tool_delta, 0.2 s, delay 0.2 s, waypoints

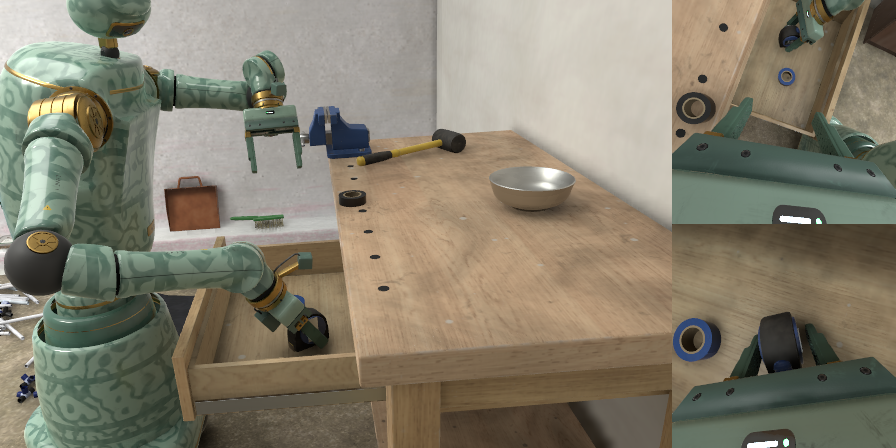R -80 570 918, 48 82 31, 55 -1 -84, 58. L -144 319 1181, 10 86 -50, -98 0 -20, 84. Camera 590, -2 36 93, 100 6 0

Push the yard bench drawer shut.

R523500467 L500500500500500499500
